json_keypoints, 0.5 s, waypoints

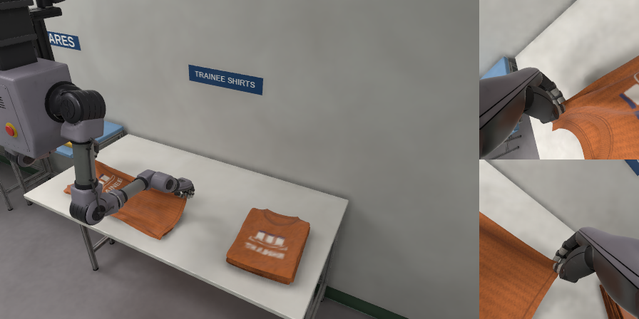R 413 -269 908, 18 0 -98, 98 0 18, 0, tips 16 45 121, 21 59 125, 5 58 124, -11 53 122, -30 54 109. L 438 346 916, -29 0 -96, -96 -1 29, 0, tips 15 -43 122, 21 -58 125, 5 -57 125, -11 -53 122, -29 -53 109. Base. Camera -583 -1060 1900, 76 38 -53, 46 -89 2
{"right": {"points": [390.9, -268.6, 1025.7, 402.9, -268.8, 905.9, 422.5, -268.8, 909.5], "thumb": [15.9, 44.9, 121.4], "index": [21.5, 58.8, 125.2], "middle": [5.0, 58.4, 124.4], "ring": [-11.3, 53.2, 121.6], "little": [-29.6, 54.4, 109.3]}, "left": {"points": [473.0, 346.4, 1031.2, 428.9, 345.8, 919.2, 448.1, 346.0, 913.4], "thumb": [15.4, -43.1, 122.2], "index": [21.4, -58.0, 125.2], "middle": [5.0, -57.2, 125.2], "ring": [-11.3, -53.2, 122.2], "little": [-29.4, -53.4, 108.9]}, "base": [0.0, 0.0, 0.000]}

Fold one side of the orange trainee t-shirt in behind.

{"right": {"points": [350.4, -267.1, 1004.5, 370.6, -266.8, 885.8, 390.0, -266.8, 890.7], "thumb": [19.0, 66.2, 110.5], "index": [20.4, 43.0, 118.5], "middle": [5.0, 52.2, 122.1], "ring": [-11.5, 54.1, 121.7], "little": [-30.0, 55.2, 109.3]}, "left": {"points": [462.8, 344.6, 1032.3, 420.8, 344.4, 919.5, 440.1, 344.6, 914.1], "thumb": [18.5, -66.7, 110.1], "index": [20.4, -41.0, 118.1], "middle": [5.0, -48.9, 120.7], "ring": [-11.4, -52.3, 121.9], "little": [-29.8, -54.3, 108.9]}}
